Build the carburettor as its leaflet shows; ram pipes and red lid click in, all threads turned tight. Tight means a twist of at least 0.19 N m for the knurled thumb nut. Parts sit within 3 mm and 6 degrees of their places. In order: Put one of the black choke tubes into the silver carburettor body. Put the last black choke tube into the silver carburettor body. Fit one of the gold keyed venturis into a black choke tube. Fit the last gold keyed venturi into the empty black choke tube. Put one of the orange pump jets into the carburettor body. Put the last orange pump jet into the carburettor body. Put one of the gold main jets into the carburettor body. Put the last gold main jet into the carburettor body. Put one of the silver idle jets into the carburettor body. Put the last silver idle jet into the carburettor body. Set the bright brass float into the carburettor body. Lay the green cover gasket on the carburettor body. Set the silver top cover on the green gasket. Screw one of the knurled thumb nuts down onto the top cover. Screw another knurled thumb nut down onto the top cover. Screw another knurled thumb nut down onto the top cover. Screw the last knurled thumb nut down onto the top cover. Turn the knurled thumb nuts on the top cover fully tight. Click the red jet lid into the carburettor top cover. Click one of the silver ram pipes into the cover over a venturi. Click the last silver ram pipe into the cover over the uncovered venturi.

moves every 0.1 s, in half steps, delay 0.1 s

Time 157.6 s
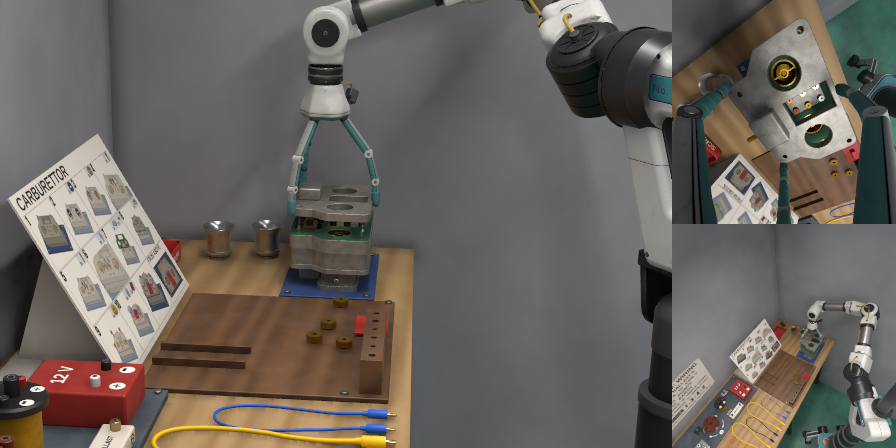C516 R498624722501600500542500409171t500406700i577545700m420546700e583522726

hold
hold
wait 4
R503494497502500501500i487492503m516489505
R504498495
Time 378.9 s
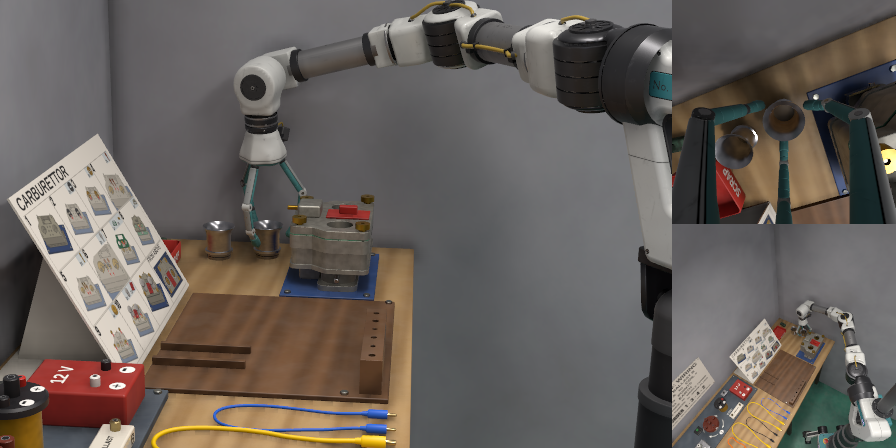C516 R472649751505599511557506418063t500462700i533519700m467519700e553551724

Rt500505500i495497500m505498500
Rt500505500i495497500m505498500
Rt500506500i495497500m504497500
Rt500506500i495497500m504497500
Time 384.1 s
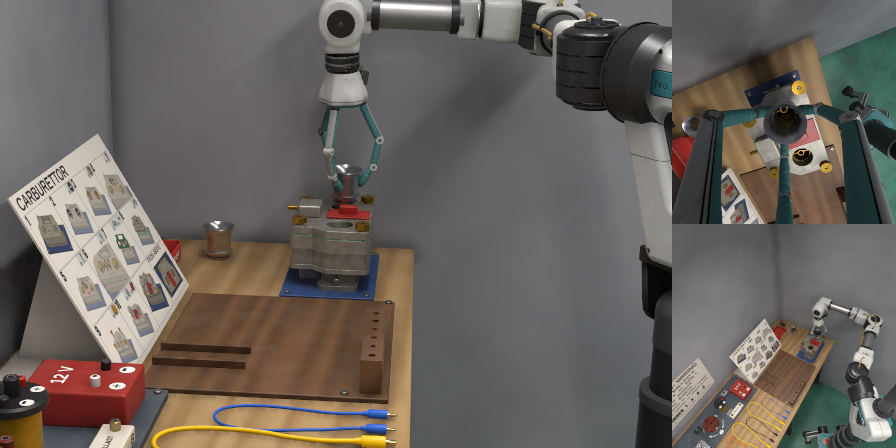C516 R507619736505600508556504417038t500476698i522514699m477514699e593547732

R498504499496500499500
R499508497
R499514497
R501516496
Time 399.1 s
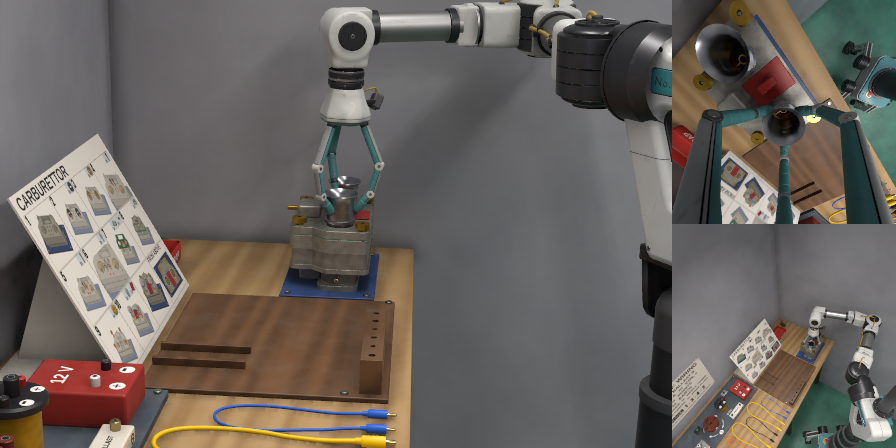C516 R505623708499600500531501405038t500476698i520513699m475515699e592547732

R501516498t499534488m552469471
R501516498t499534488m549470473
R501520498
R501526498
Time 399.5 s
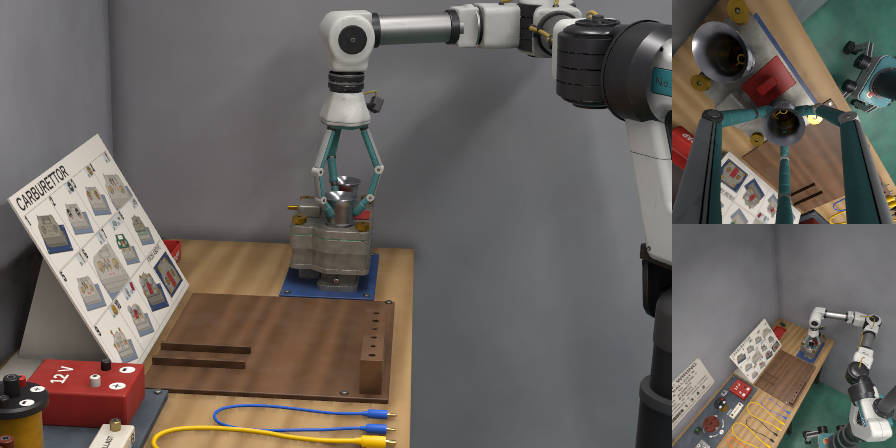C516 R505624708499600501531501405038t500476698i520512698m476515699e592547732

R501530498t500537485i454473475m548471476
R501534498
hold
R496526499
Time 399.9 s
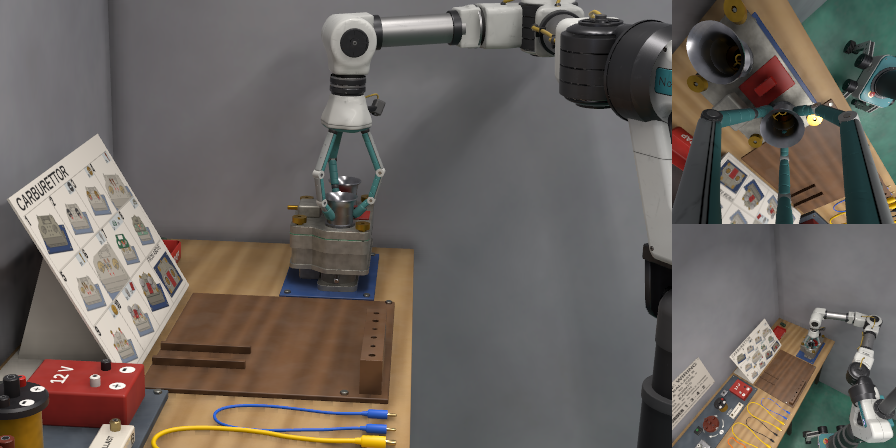C516 R506626708499600501530501405036t500476697i518509697m476516698e592547732

hold
R496522499
hold
R496522499
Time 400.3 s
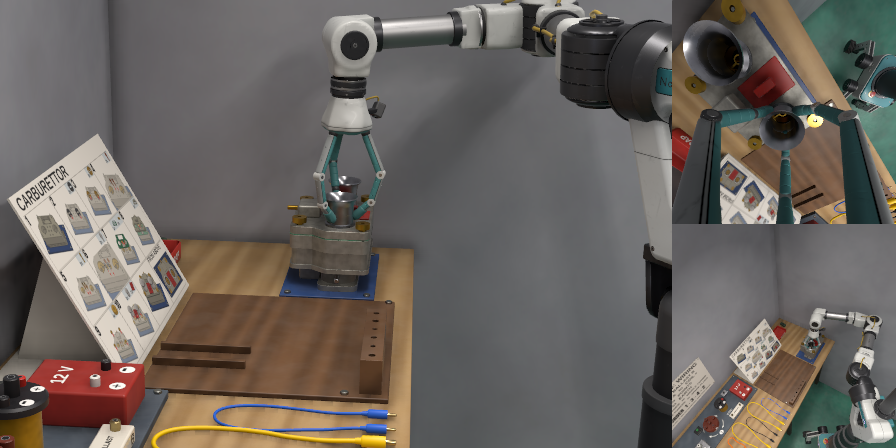C516 R506627708498600500530501405036t500476697i519509697m476517698e592547732

hold
R496520499
R496514499
R496506499
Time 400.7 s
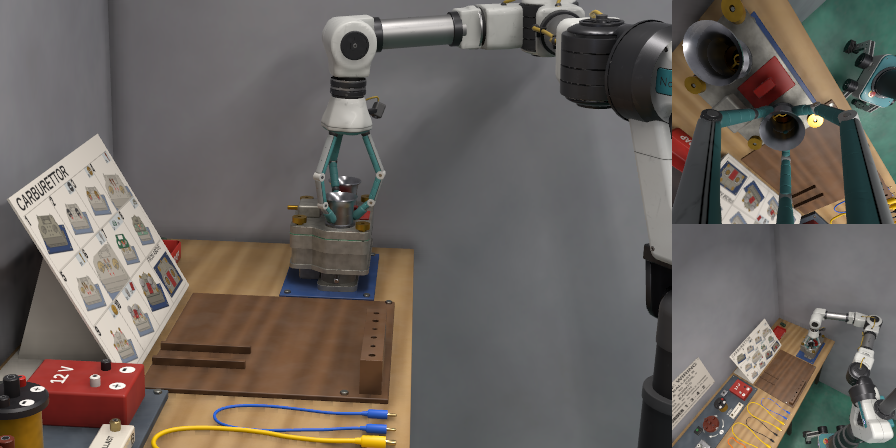C516 R506627708498600500530501405036t500476697i519509697m477518698e592547732

R496498499
R496492499
R497492497
hold
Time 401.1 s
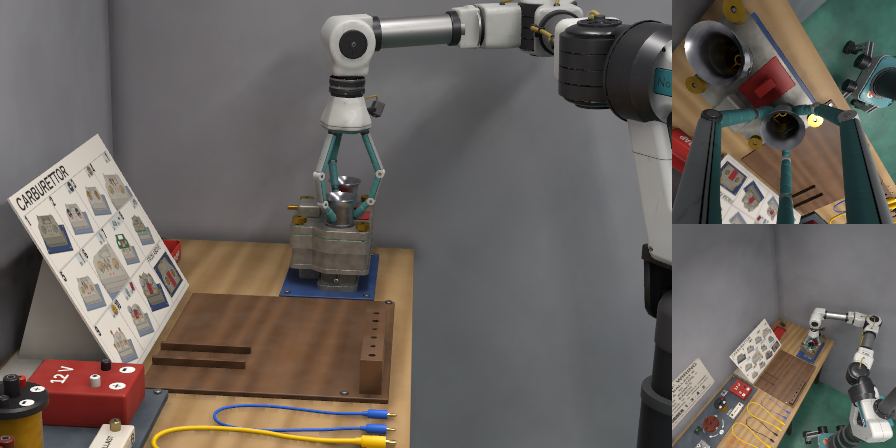C516 R506626708499600500530500405036t500477697i519509697m477518699e592547732

hold
Rt500527491i465481485m536475485
Rt500509498i487493497m513491497
Rt500499500i500501500m499500500
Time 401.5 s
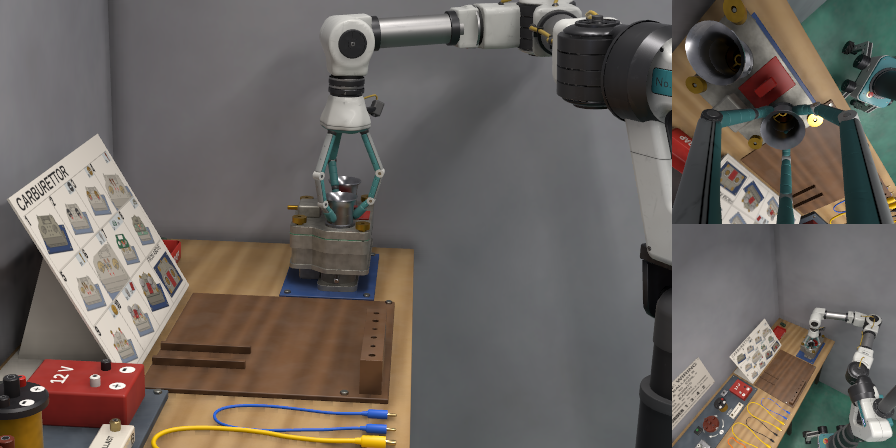C516 R506626708499600500530500405038t500476697i520509698m476519699e592547732

Rt500499500i501501500m499501500
R499494497t500499499m499501499
Rt500499500i500500499m498501500
Rt500494500i505503499m495502500
Rt500486502i513509501m490502501
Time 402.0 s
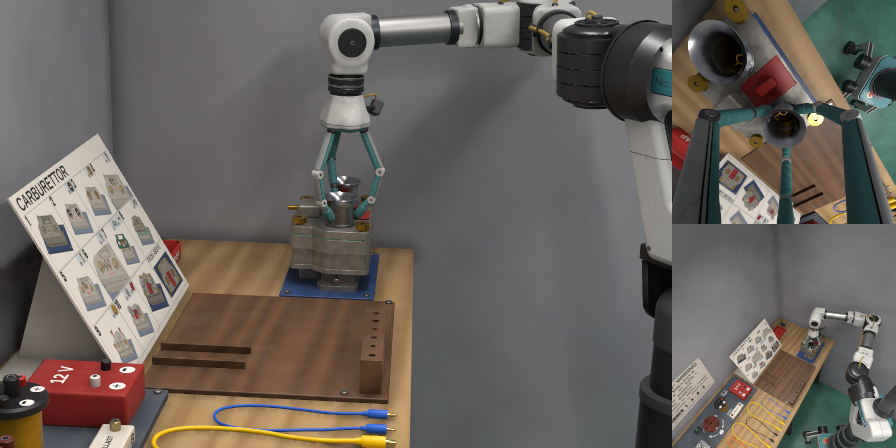C516 R505625708499600500531501405044t500473697i523511698m474520699e592547732

Ri513510501m492501500
Rt500493501i507506501m495499500
hold
hold
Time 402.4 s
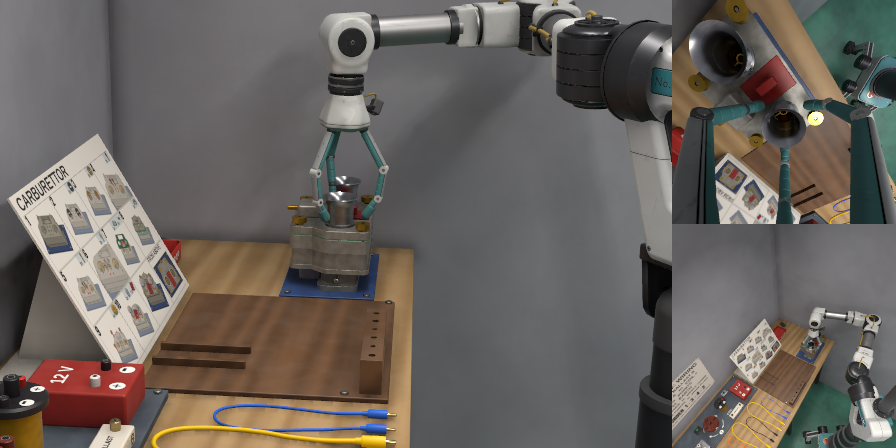C516 R505625708499600501531501405068t500460699i535520699m465520699e592547732

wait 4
R501486498e498508499
R501472498e498504499
R501458498e498500499
R500448494e494494500
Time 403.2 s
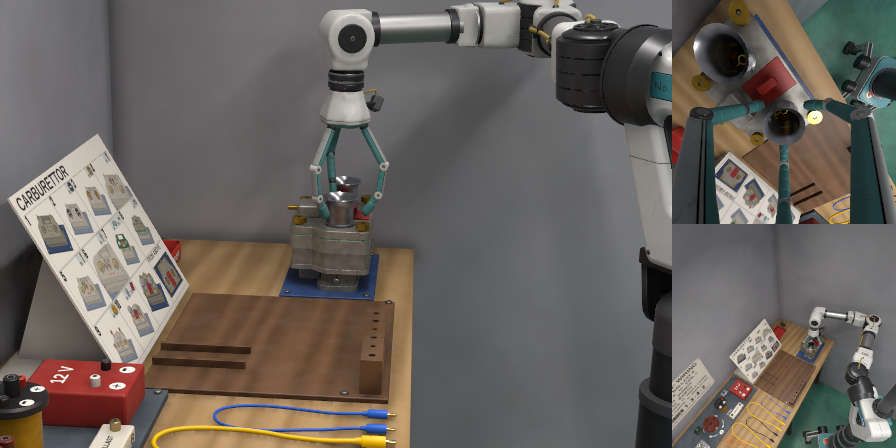C516 R505622708499600501531501405068t500460699i535520699m465520699e592547732

R503442486e496494501
R506440472e487500500
R509444446
R514448420
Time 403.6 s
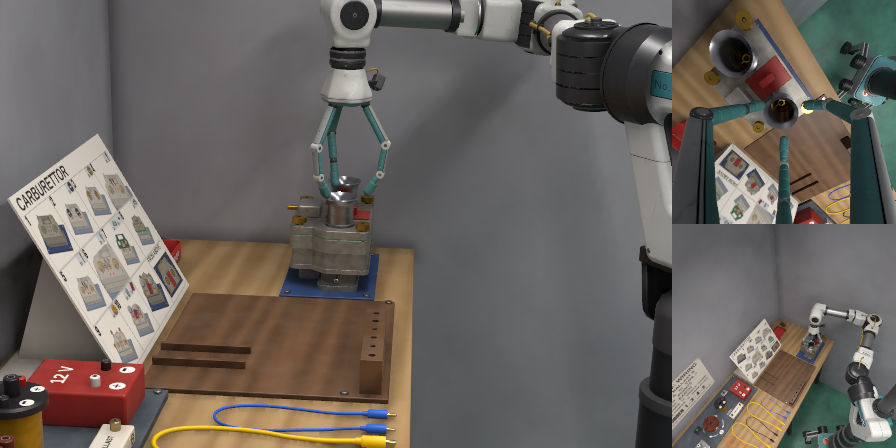C516 R506612704499600501531501405068t500460699i535520699m465520699e591546732

R517452400
R521452391499500497500e456496497
R519454390e448500496
R519456396e444502495
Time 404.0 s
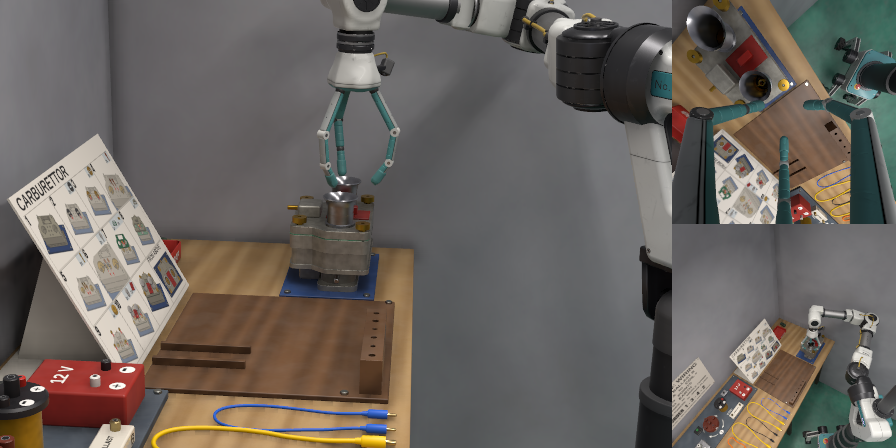C516 R509604686499600501531501405068t500460699i535520699m465520699e585545731

R516462414e451502495
R513472435e465502498
R509484463e478502496
R504492482
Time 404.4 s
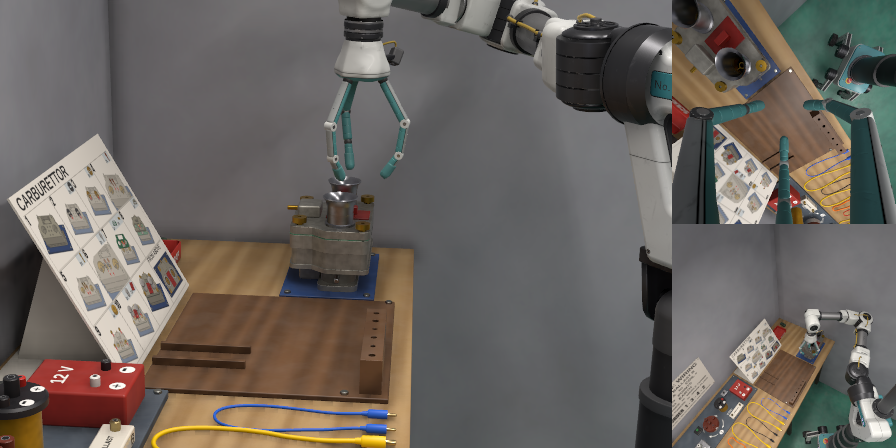C516 R511599674500600500531501405068t500460699i535520699m465520699e577546731

hold
hold
hold
R503498499
